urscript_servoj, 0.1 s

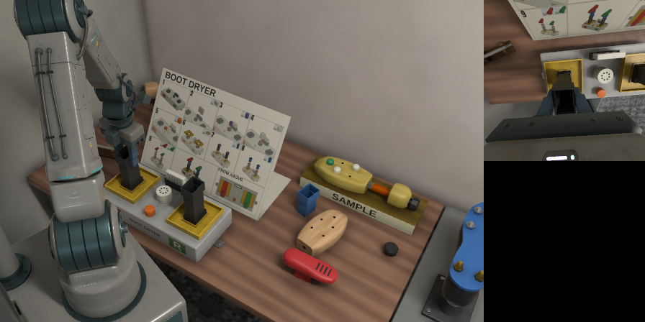R joints -65 28 -12 123 11 30 27, 297 337 161, 0 0 -100, 30 -95 0, 36. Torso joints 603. Base. Camera -86 -606 1059, 46 57 -68, 78 -63 1
servoj([-1.1299, 0.4951, -0.2051, 2.1493, 0.2002, 0.5175, 0.4665])
rq_move(171)
set_torso([0.603])
set_base([0.000, 0.000, 0.0000])

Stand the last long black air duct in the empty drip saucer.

servoj([-1.1247, 0.4999, -0.2007, 2.1548, 0.2031, 0.5055, 0.4614])
rq_move(185)
set_base([0.000, 0.000, -0.0002])
